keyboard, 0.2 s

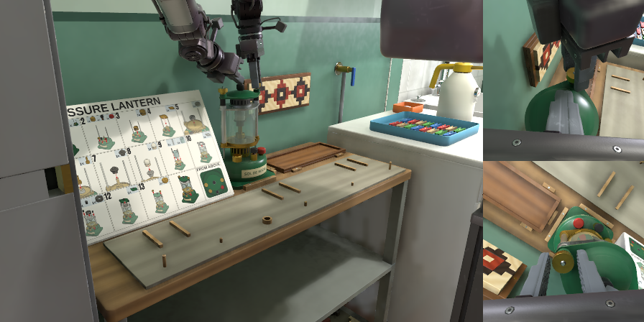R 43 158 1127, 12 99 -3, -21 0 -98, 32. L -7 142 1087, 51 49 71, 81 0 -59, 0. Base. Camera 433, 0 33 94, 100 0 0

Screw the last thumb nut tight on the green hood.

R> d1 q25
